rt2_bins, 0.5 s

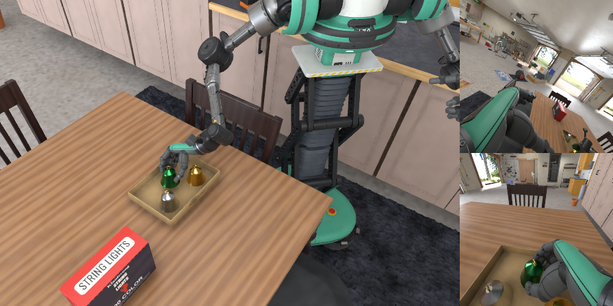R 286 -639 959, 36 -44 -82, -78 -63 0, 44, tips 15 17 124, 21 76 125, 4 76 125, -12 70 122, -28 72 109. L 450 36 1322, -21 -92 -33, -96 26 -13, 96, tips 15 12 123, 21 -106 124, 4 -106 125, -13 -107 122, -28 -104 102. Camera 1047 -583 1836, -68 12 -72, 17 99 1

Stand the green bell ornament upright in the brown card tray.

0 129 128 198 128 128 128 75 128 118 128 128 137 128 128 138 128 128 142 128 129 140 128 128 128 128 128 128 128 0 128 128 128 128 128 128 128 128 128 128 128 128 128 128 128
